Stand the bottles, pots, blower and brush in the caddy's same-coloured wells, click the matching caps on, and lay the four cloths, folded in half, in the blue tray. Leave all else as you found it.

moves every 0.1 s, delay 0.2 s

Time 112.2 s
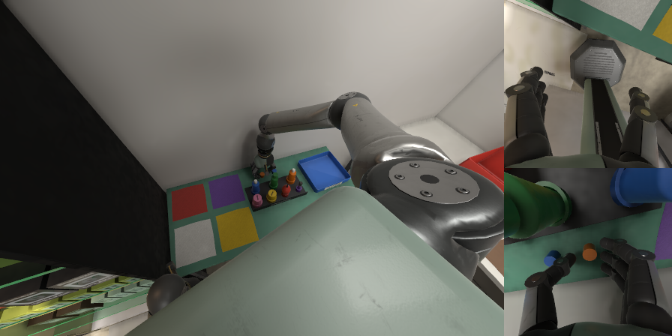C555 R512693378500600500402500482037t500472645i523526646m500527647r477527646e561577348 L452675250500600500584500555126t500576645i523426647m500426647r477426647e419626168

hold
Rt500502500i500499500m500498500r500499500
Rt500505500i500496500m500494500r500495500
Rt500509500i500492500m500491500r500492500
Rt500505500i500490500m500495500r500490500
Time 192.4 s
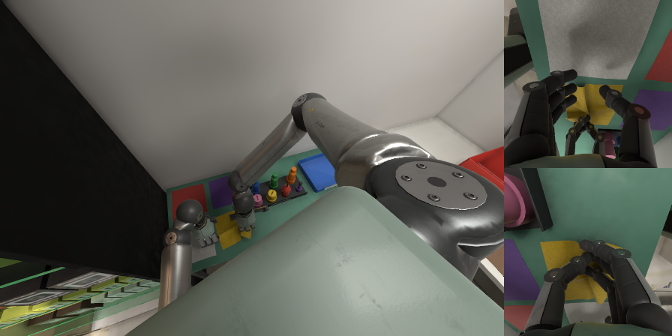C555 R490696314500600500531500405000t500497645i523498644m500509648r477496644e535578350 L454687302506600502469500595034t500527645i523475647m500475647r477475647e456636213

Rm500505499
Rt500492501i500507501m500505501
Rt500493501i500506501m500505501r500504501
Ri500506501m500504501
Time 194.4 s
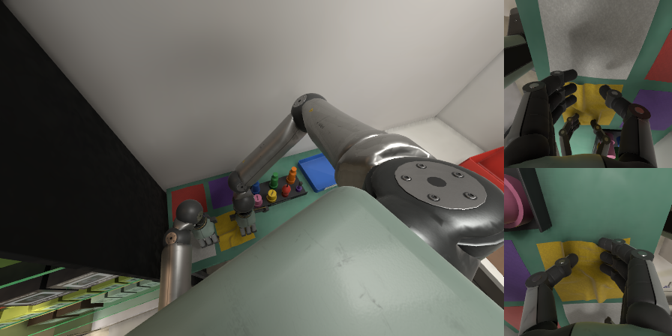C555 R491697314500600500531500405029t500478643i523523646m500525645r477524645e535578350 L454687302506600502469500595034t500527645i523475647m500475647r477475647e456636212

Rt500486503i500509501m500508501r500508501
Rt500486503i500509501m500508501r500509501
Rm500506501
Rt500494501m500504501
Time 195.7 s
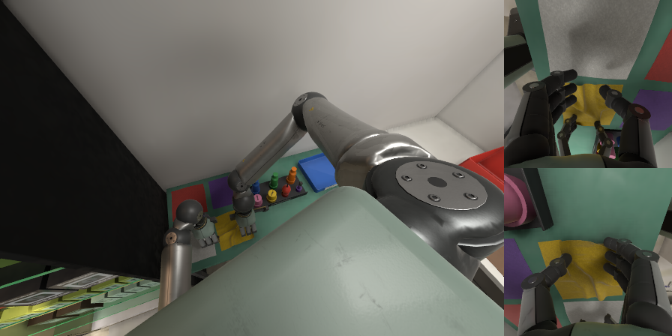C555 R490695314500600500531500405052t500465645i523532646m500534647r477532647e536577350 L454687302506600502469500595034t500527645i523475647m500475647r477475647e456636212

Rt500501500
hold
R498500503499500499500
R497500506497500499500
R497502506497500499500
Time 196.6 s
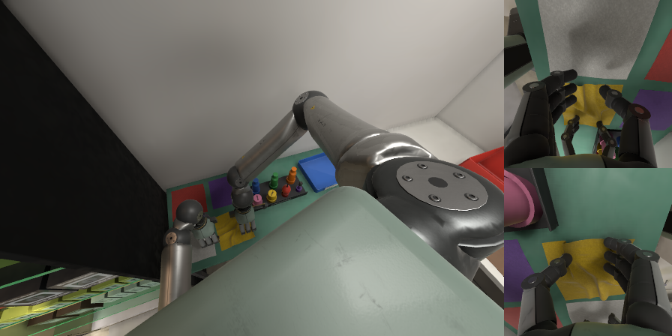C555 R490696316501600497530497405049t500466645i523532646m500533647r477532646e536576350 L454687302506600502469500595034t500527645i523475647m500475647r477475647e456636212

R499504500
R499505499
hold
hold
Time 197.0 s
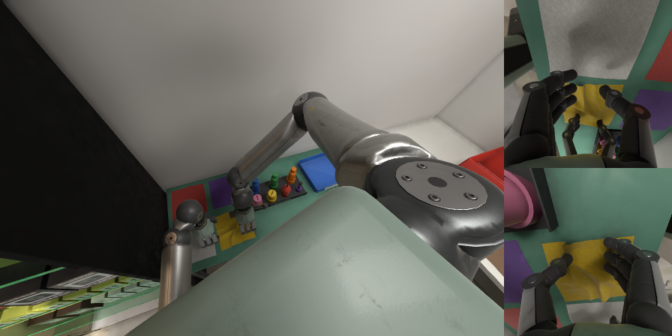C555 R490697316501600498530498405048t500467645i523532646m500533647r477532646e536577350 L454687302506600502469500595034t500527645i523475647m500475647r477475647e456636212

Rt500502500i500498500m500497499r500498500
Ri500499500m500498499r500499500
Rt500506500i500497500m500497500r500497500
R500503499t500509498i500496499m500496499r500496499
Rt500510498i500495499m500495499r500495499
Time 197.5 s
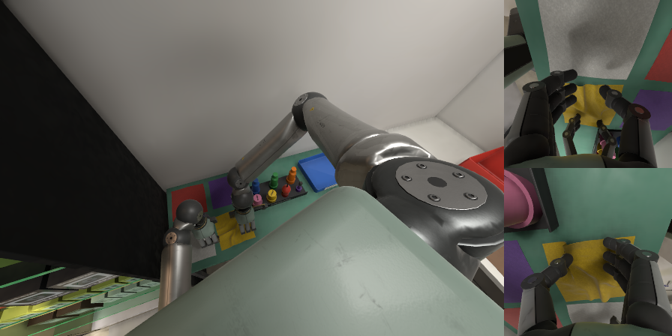C555 R490697316501600498530498405046t500467644i523531646m500531646r477531646e536577350 L454687302506600502469500595034t500527645i523475647m500475647r477475647e456636213

Rt500510498i500495499m500495499
R500503497r500496500
Rt500508499i500497500m500497500
Ri500497500m500497500r500497500
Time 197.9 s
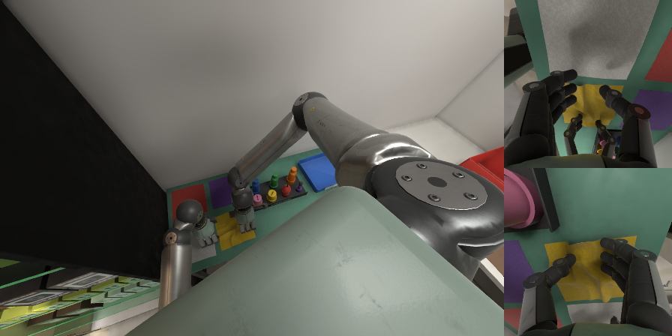C555 R490697316501600498530498405036t500473643i523526646m500526645r477527646e536577350 L454687302506600502469500595034t500527645i523475647m500475647r477475647e456636212

Rt500507499r500497500
R500503498t500507499i500497500m500497500r500497500
Rt500507499r500497500
Ri500497500m500498500
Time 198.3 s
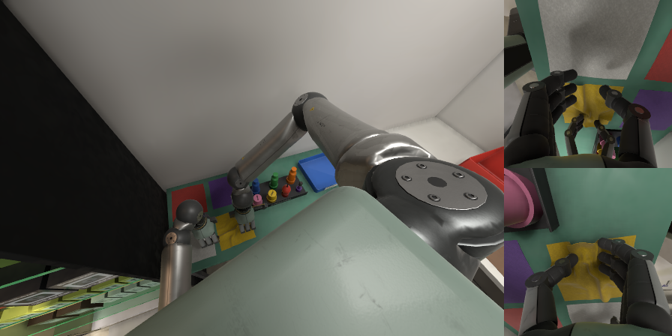C555 R490697316501600498530498405030t500476643i523523645m500524645r477524646e536577350 L454687302506600502469500595034t500527645i523475647m500475647r477475647e456636212

Rt500507499m500498500r500498500
Ri500498500m500497500r500498500
Rt500506499i500498500r500498500
Rt500506499i500498500r500498500
Ri500498500m500498500r500497500
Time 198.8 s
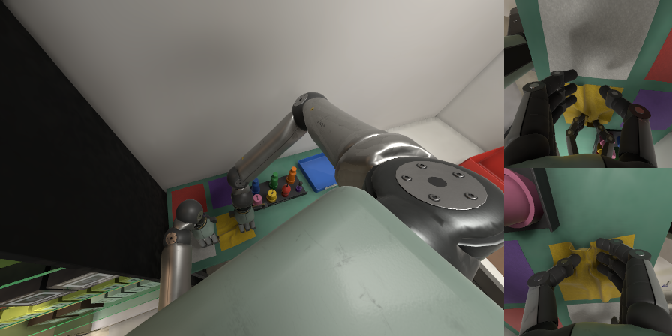C555 R490697316501600498531498405024t500479643i523520645m500521645r477521646e536577350 L454687302506600502469500595034t500527645i523475647m500475647r477475647e456636212

Rt500505499i500498500m500498500
Ri500498500m500498500
Rt500504500i500497500m500498500r500497500
Rt500504500m500498500
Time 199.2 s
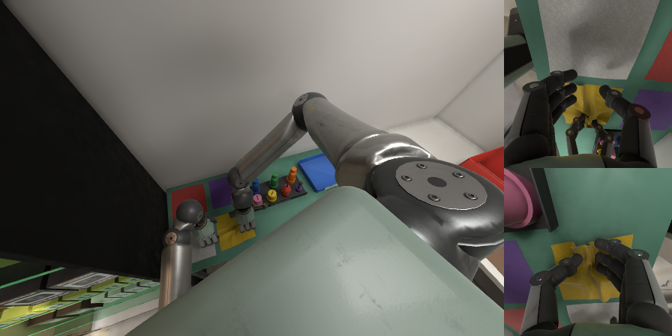C555 R490697316501600498531497405018t500483642i523518645m500519645r477519646e536577350 L454687302506600502469500595034t500527645i523475647m500475647r477475647e456636212

Rm500498500r500497500
Rt500504500i500497500m500497500
Rt500504499r500496499
Rt500504499i500497500m500497500
Rt500504499r500496499
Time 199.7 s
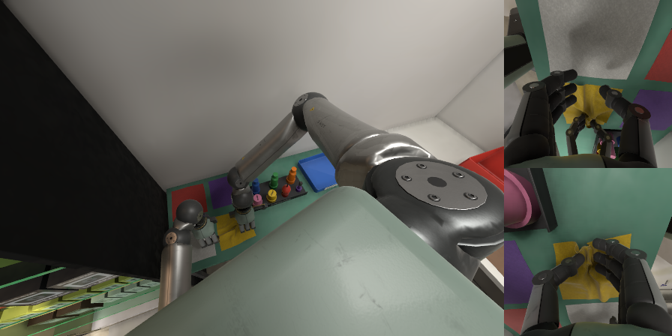C555 R490697316501600497531497405012t500486643i523515645m500516645r477518646e536577350 L454687302506600502469500595034t500527645i523475647m500475647r477475647e456636212

hold
Rt500503500i500498500m500498500r500497500
Ri500498500m500498500
Rt500502500i500497500m500498500r500497500
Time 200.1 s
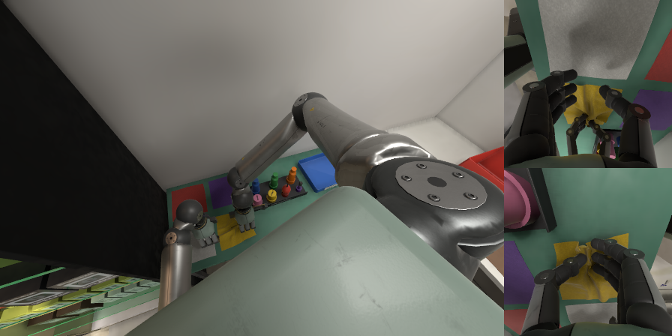C555 R490697316501600497531497405006t500490642i523513645m500513645r477514645e536577350 L454687302506600502469500595034t500527645i523475647m500475647r477475647e456636212

Rt500502500m500497500
Rt500502500i500497500r500497500
Rt500502499i500497499m500497499
Rt500502499i500496499m500497499r500497499
Rt500502499m500497499
Rt500502500
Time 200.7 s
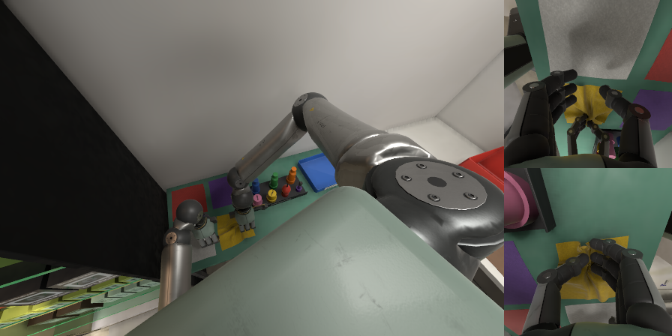C555 R490697315501600497531496405001t500493642i523512646m500511645r477511645e536578350 L454687302506600502469500595034t500527645i523475647m500475647r477475647e456636213

Rr500498500
Rm500497500
Ri500499500r500499500
Rt500502499r500498500
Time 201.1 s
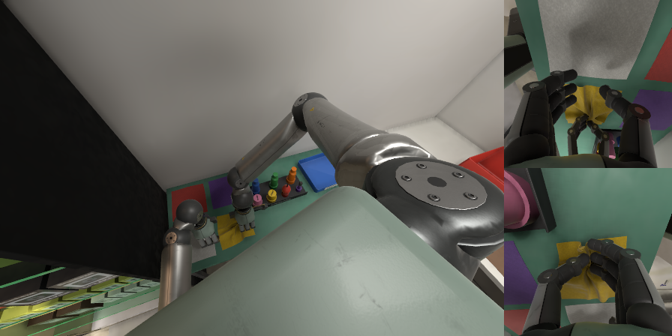C555 R490697315501600497531496405000t500494642i523508645m500511645r477509645e536578350 L454687302506600502469500595034t500527645i523475647m500475647r477475647e456636213

Ri500499500m500496499
Rt500503499i500499500
hold
Ri500499500
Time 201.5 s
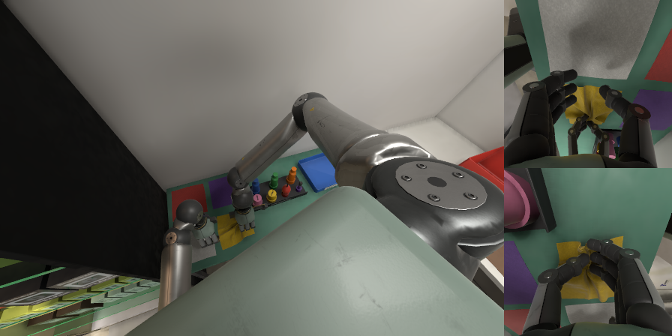C555 R490697315501600497531497405000t500494642i523508645m500511645r477508645e536577350 L454687302506600502469500595034t500527645i523475647m500475647r477475647e456636213

hold
Rt500507497i500497499m500493498r500496499
Rt500509496i500496499m500492498r500495498
hold
Rt500509496i500497499
Rm500491498
Rr500499500
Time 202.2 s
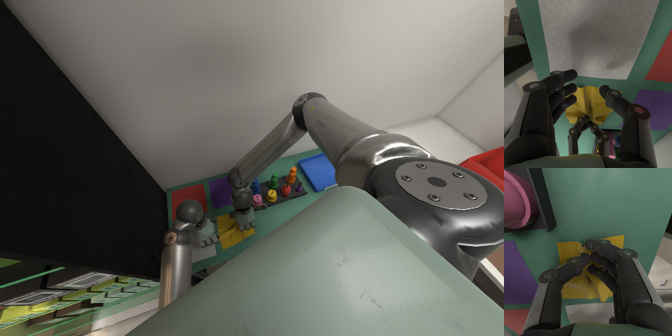C555 R490697316501600497531497405000t500494642i523504644m500511646r477504644e536577350 L454687302506600502469500595034t500527645i523475647m500475647r477475647e456636213

hold
Ri500499500m500490497r500499500
Rt500509495
Rr500499500
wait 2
Rt500509496
Rt500508496
Rt500507497i500501500m500491498r500501500 Le496501499
Rt500506497m500492498 Lt500501500i500499500m500499500r500499500
R500500500 L501501502t500505500i500495500m500495500r500495500
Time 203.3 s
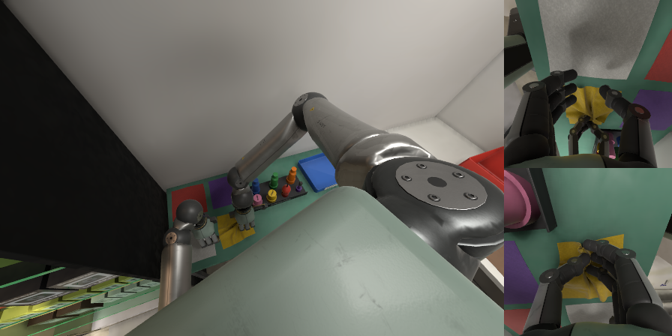C555 R490697316501600497531497405000t500495642i523502644m500511646r477503644e536577350 L454687302506600502469500595034t500527645i523475647m500475647r477475647e456636213

R501497501500500500500i500501501 L504501504t500507500i500493500m500493500r500493500
R501495501499500503500t500506498 L506502505
R501495501499500507500r500500501 L506502504
R503496501498500511500 L508502504
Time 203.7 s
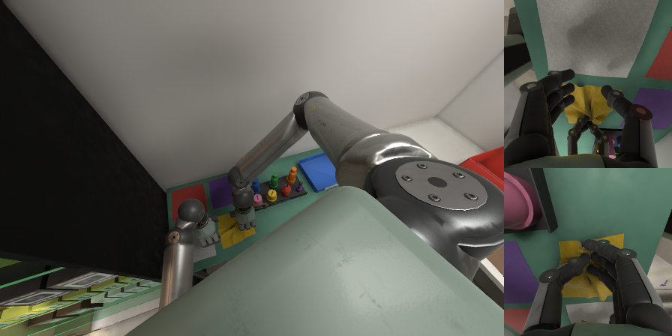C555 R491696316501600497531497405000t500494642i523503644m500511647r477504644e537577350 L456687302506600502469500595041t500530645i523472647m500471647r477471647e455636212

R503498500497500513500i500499500e551499498 L510503505499500501500
R503499501497500514500m500491497r500499500e554504492 L510504505498500502500
R503499502498500513500 L510505505498501502500
R501498502499500508500t500506497 L511505505498500502500
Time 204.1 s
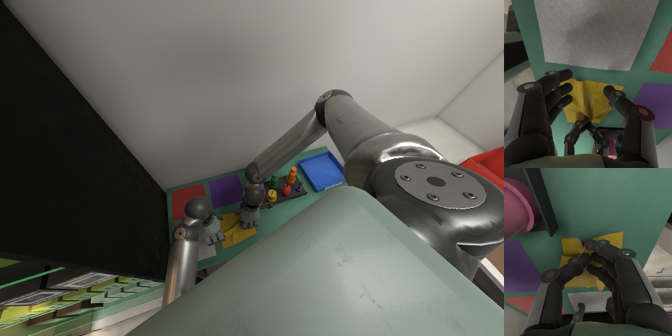C555 R492694316484598493531498405000t500495643i523504645m500512647r477504645e551576350 L460688305505600501469501595048t500534645i523468647m500468647r477468647e454636214

R499500500499500503500i500499500 L511504505498500501500
L509504505498500501500
L508504504499500501500
L505503502499500501500
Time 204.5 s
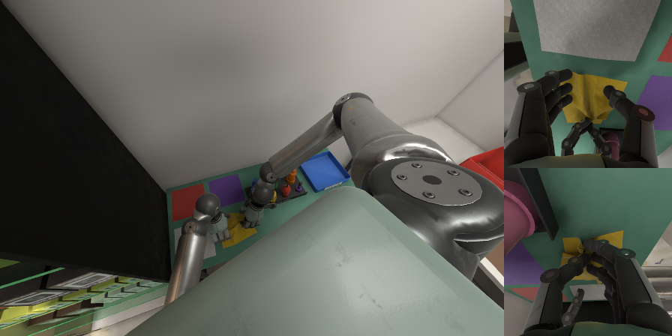C555 R492694316474596492531500405000t500495643i523503645m500511647r477503645e562576348 L464690306503600498469503595048t500534645i523468647m500468647r477468647e452635218

hold
hold
hold
L501505502500501500500
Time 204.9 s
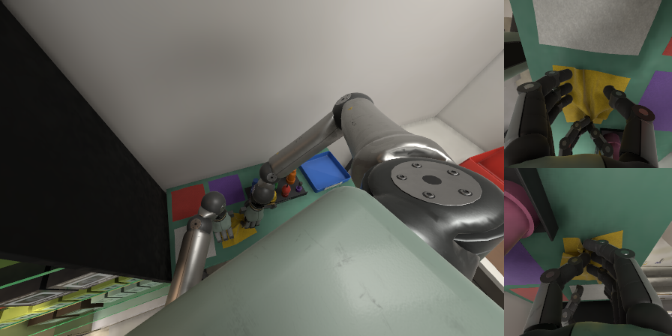C555 R492694316474596491531500405000t500495643i523502645m500511647r477503645e563576348 L467691307501600496469504595048t500534645i523468647m500468647r477468647e452635221

L503509503500502500500
L503510503500502500500
L503510502500502499500
L502508501
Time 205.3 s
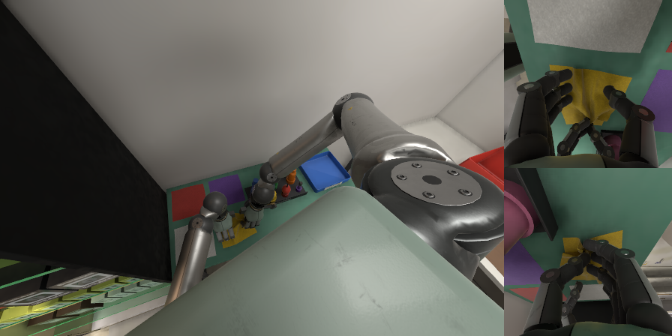C555 R492694316474596491531500405000t500495643i523502645m500511647r477503645e563576348 L468693308501600496471504596048t500534645i523468647m500468647r477468647e451634222

R499500500 L500505501
L499504500
L499504500
L499505500
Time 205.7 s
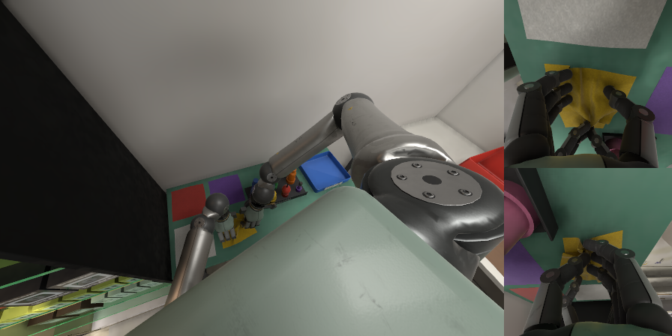C555 R492694316474596491531500405000t500495643i523502645m500511647r477503645e563576348 L469696309501600496472504596048t500534645i523468647m500468647r477468647e451634223

L499506500
hold
L499505499499501500500
Lt500502501
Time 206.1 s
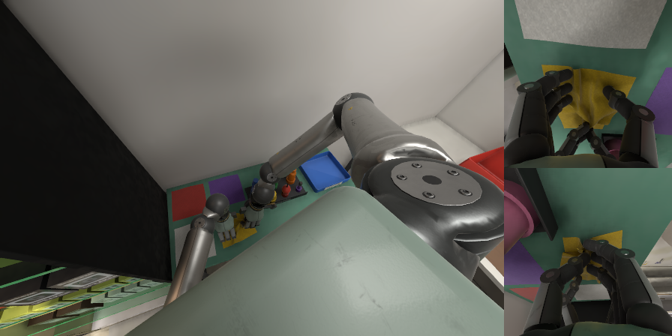C555 R492694316474596491531500405000t500495643i523502645m500511647r477503645e563577348 L469696309501600498472503596047t500532644i523468647m500468647r477468647e450634223

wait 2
Lt500500501i500502500m500502500r500502500
L499504499t500499501
Lt500492499i500505499m500505499r500505499
Lt500486497i500508498m500508498r500508498
Lt500483496i500509498m500509498r500509498
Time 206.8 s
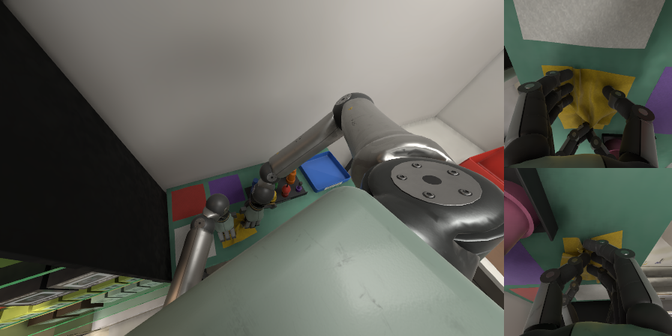C555 R492694316474596491531500405000t500495643i523502645m500511647r477503645e563576348 L469696309501600498473502596045t500532644i523469647m500469647r477469647e450634223

Li500507499m500507499r500507499
Lt500487497i500506499m500506499r500506499
Lt500490498i500506500m500506500r500506500
Lt500493499i500506500m500506500r500506500
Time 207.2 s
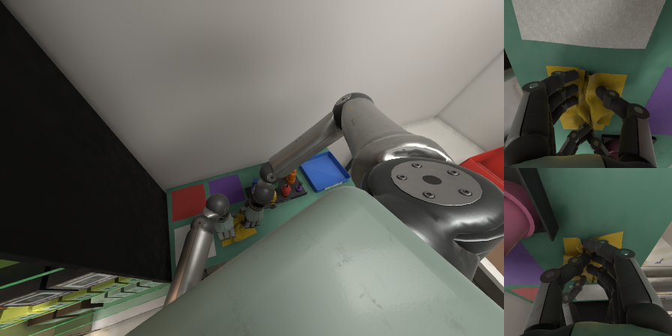C555 R492694316474596491531500405000t500495643i523502645m500511647r477503645e563576347 L469697309501600497473503596026t500521642i523477645m500477645r477477645e450634223

Lt500497500
Lt500501502i500503500m500503500
Lt500503502r500503500
Lt500504503i500500501m500500501
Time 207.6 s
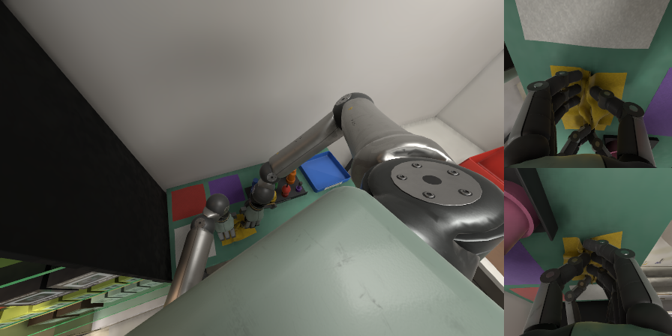C555 R492694316474596491531500405000t500495643i523502645m500511647r477503645e563576348 L469697309501600496473504596011t500512640i523483645m500483645r477481645e450634223

Lt500502501m500501500
Lt500496499i500503499m500504499r500507499
Lt500492497i500506498m500506498r500509498
Lt500491497m500506499
Li500505499m500505499r500508498
Lt500495499i500504500r500506499
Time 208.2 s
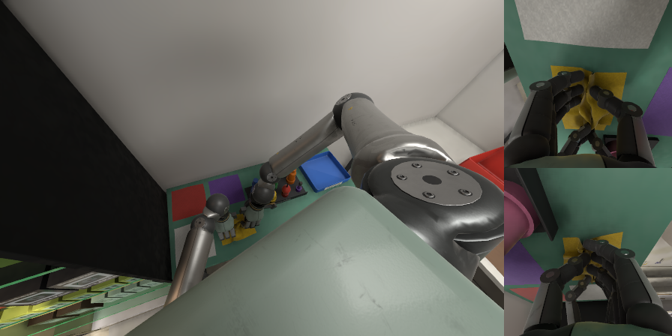C555 R492694316474596491531500405000t500495643i523502645m500511647r477503645e563576348 L469697309501600496473504596005t500510641i523487644m500487644r477483645e450634223

Lt500496499m500504499r500506499
Lt500496499i500503500r500505500
Lt500496499i500503500m500505500
Lt500495498m500506499
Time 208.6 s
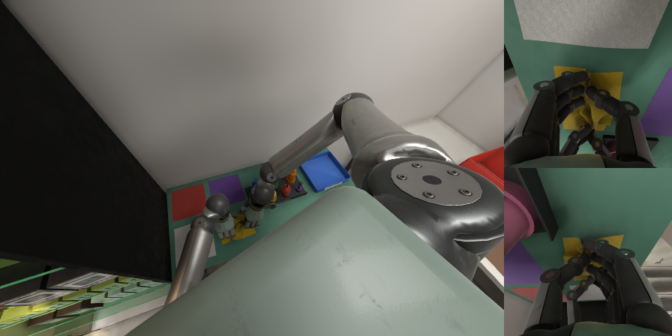C555 R492694316474596491531500405000t500495643i523502645m500511647r477503645e563576348 L469697309501600496473504596000t500506640i523491644m500488644r477491644e450634223

Li500503499m500507499r500503499
Lt500494498
hold
Li500502500m500508498r500502500
hold
Lt500493497r500502500
Li500502500m500509498
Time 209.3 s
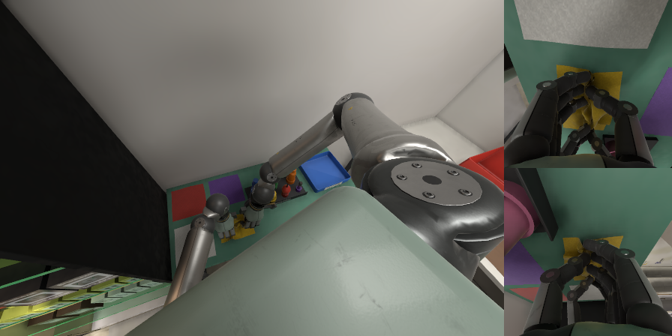C555 R492694316474596491531500405000t500495643i523502645m500511647r477503645e563576348 L469697309501600496473504596000t500505641i523495644m500488645r477494644e450634223

Li500501500
Lt500495498m500508498
hold
Lm500508498e499501497
Lt500496498i500499500
L499503499r500500501
Li500499501
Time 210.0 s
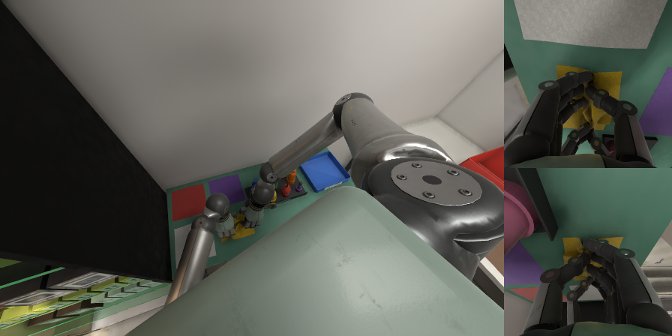C555 R492694316474596491531500405000t500495643i523502645m500511647r477503645e563576348 L469697309501600496473504596000t500505642i523496644m500488646r477495644e450634223

Lt500496499
R498498500501500498500 L499499499501499498500
R499495500502500495500 L498494499503498495500
R499492500502500493500 L498488499504498493500i500501500
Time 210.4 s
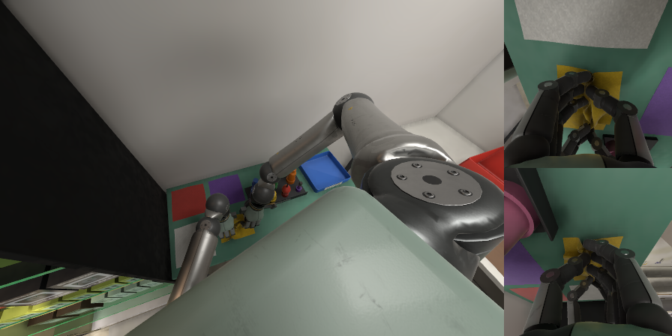C555 R492694316474596491531500405000t500495643i523502645m500511647r477503645e563576348 L469697309501600496473504596000t500506642i523495644m500488646r477495645e450634222

R498491500503500492500 L497484499505498492500t500495498m500508498
R499489500503501493500 L498484499505498494500r500501500
R500487499503501495500 L498484499504499498500i500501500
R499483499504500498500 L499481498504499501500
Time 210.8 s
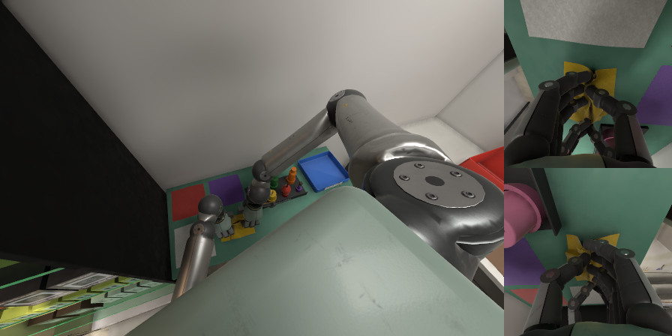C555 R492691316483598495531500405000t500495643i523502645m500511647r477503645e557575349 L469692308510599502470501595000t500506642i523495645m500488647r477495645e455635217

R500480498505500500500 L499479497504499502500m500508497r500501499
R500478498505501500500 L499478497504500502500
R500477497505501500500 L499478498504500503500e487501497
R500479498505500500500 L499480498504499503500i500501500r500501500e485501498
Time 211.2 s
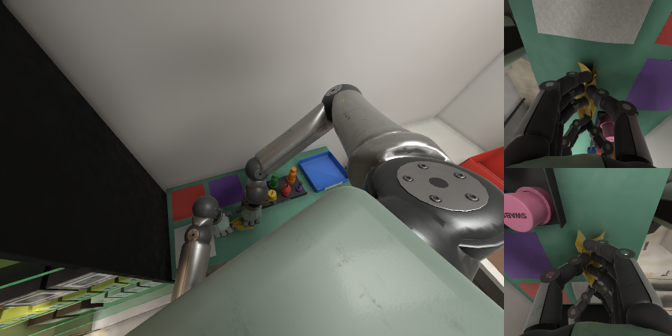C555 R493683316486599501530505405000t500495643i523502645m500511647r477503645e555572351 L469683307510599509469495595000t500506643i523496645m500489647r477496645e455636212

R499483498504500500500 L498483499503499502500e488501500
R499487499503501499500 L499487499502500501500
R499491500502501499500 L499491499502500501500t500494498
R499496499501500500500
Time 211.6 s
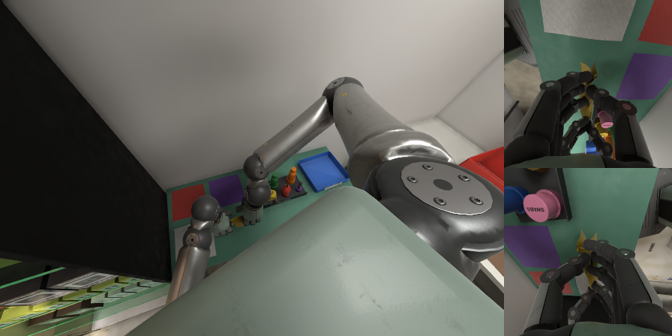C555 R493674315485599508530512405000t500495643i523502645m500511647r477503645e554568352 L469674307506599515468488594000t500506643i523497645m500489647r477496645e450636211

hold
R499500500 L499500500m500509497
Lt500494497i500501500
Lr500501500
